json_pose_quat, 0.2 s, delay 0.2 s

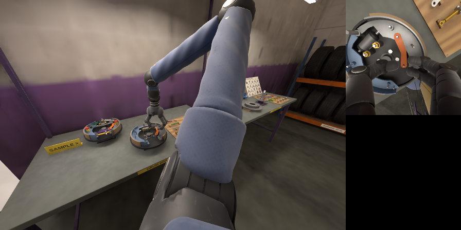R 354 -737 120, 0 -1 -100, -100 -5 0, 19, tips 0 -22 159, 15 19 161, -15 19 160. Base. Head -76 27. Camera 73 -97 577, 22 -86 -46, -97 -24 0
{"arm": {"position": [0.354, -0.737, 0.120], "rotation": [0.003, 0.723, -0.691, 0.003], "gripper": 0.019, "thumb": [0.000, -0.022, 0.159], "index": [0.015, 0.019, 0.161], "middle": [-0.015, 0.019, 0.160]}, "base": [0.000, 0.000, 0.000], "head": [-1.324, 0.468]}

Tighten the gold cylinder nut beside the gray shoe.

{"arm": {"position": [0.390, -0.756, 0.133], "rotation": [0.000, 0.514, -0.858, -0.001], "gripper": 0.017, "thumb": [0.000, -0.020, 0.158], "index": [0.015, 0.019, 0.160]}}
